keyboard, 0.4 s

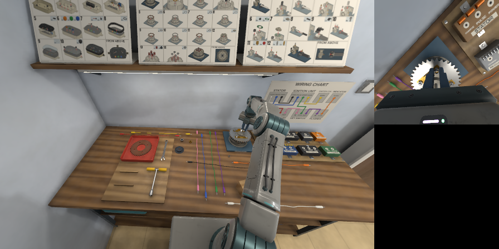R 408 653 699, 1 100 0, 77 0 -64, 12. Base. Head 2 41. Camera 760, 0 66 75, 100 0 0

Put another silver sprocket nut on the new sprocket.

> d3 w2 x12
